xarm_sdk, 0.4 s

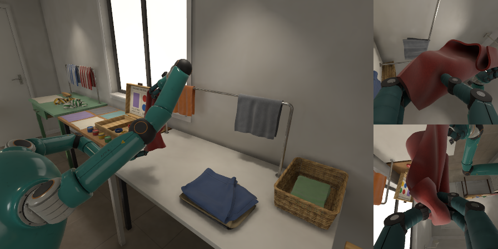R 613 -98 478, 7 82 -57, -100 9 0, 0, tips 0 -7 142, 12 8 145, -12 12 147. L 582 -39 211, 73 -51 46, -38 25 89, 16, tips 0 17 145, 12 -16 146, -12 -16 147. Base. Camera -14 -843 695, 70 61 -36, 66 -75 0
right.set_servo_cartesian([613.0, -97.6, 477.6, 180.0, 55.2, -95.0])
right.set_gripper_position(0)
right.move_thumb(0.0, -6.6, 141.5)
right.move_index(11.5, 8.4, 145.2)
right.move_middle(-11.5, 12.0, 146.8)
left.set_servo_cartesian([581.6, -39.4, 210.8, 62.9, -1.0, 55.3])
left.set_gripper_position(107)
left.move_thumb(0.0, 16.8, 145.4)
left.move_index(11.5, -16.4, 146.4)
left.move_middle(-11.5, -16.0, 146.6)
base.move(0.0, 0.0, 0.0)

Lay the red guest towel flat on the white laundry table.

right.set_servo_cartesian([613.1, -97.9, 477.9, 180.0, 55.2, -94.9])
right.move_thumb(0.0, 15.9, 126.9)
right.move_index(11.5, -13.0, 133.8)
right.move_middle(-11.5, -12.7, 133.2)
left.set_servo_cartesian([583.0, -40.7, 206.5, 62.9, -1.0, 55.3])
left.set_gripper_position(11)
left.move_thumb(0.0, 8.9, 145.4)
left.move_index(11.5, -8.6, 146.5)
left.move_middle(-11.5, -8.3, 146.7)
base.move(0.0, -0.1, 0.0)
